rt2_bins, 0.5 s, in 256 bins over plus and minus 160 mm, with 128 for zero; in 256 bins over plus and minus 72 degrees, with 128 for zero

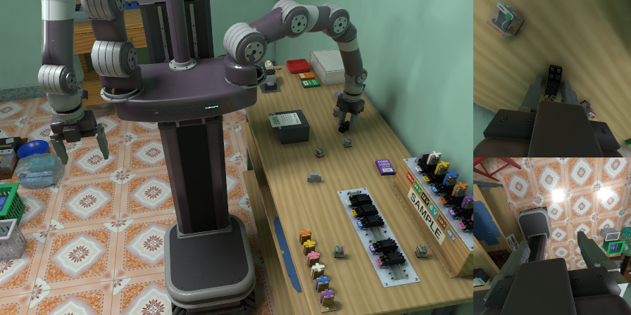R 304 -278 325, 0 0 -100, 0 -100 0, 94. L -78 620 25, 0 0 -100, -84 -54 0, 40. Base. Camera 1158 10 985, -75 10 -65, 15 99 -3

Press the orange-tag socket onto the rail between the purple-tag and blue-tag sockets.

0 128 128 128 128 128 128 0 128 128 128 128 129 128 254 128 128 128
